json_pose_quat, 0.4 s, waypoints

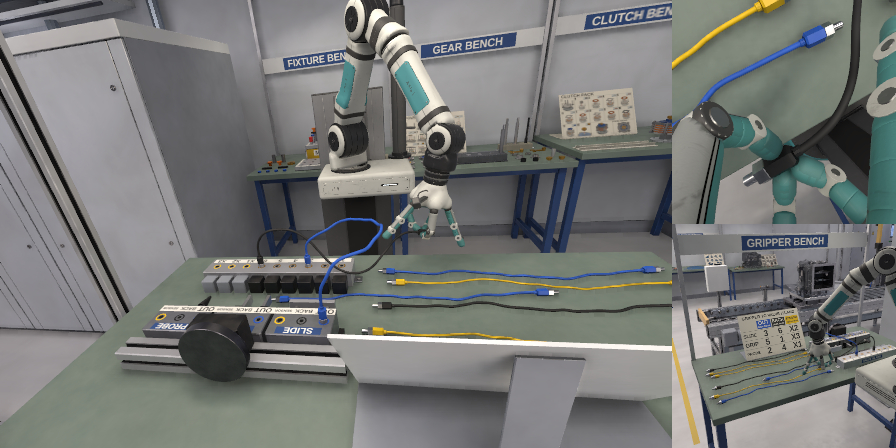R 399 202 88, -1 -21 -98, -100 -8 3, 12, tips 0 -16 133, 100 -32 140, 8 11 131, -7 11 131, -98 -32 141. Base. Camera 1152 87 473, -90 -14 -41, -10 99 -11
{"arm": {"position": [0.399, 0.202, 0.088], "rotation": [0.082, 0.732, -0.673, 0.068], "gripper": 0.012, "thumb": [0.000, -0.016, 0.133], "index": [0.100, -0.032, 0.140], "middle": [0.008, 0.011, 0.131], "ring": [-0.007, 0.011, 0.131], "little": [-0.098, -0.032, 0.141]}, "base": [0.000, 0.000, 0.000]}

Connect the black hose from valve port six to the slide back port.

{"arm": {"position": [0.405, 0.130, 0.146], "rotation": [0.157, 0.686, -0.697, 0.140], "gripper": 0.000, "thumb": [0.000, -0.004, 0.123], "index": [0.100, -0.032, 0.141], "middle": [0.004, 0.003, 0.126], "ring": [-0.005, 0.004, 0.127], "little": [-0.100, -0.032, 0.140]}}
